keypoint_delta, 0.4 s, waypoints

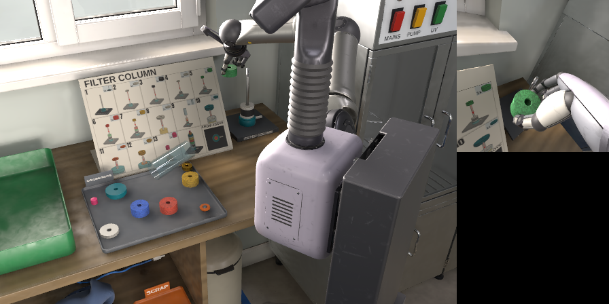R 2 557 1379, -33 91 27, 63 0 77, 28, tips 13 11 104, 13 64 105, 5 38 53, -8 37 46. Base. Camera 811, 0 53 85, 100 1 0

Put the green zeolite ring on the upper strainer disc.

R559500585511501514492500490t501513498i501488498m500500500r500500500 B500500500
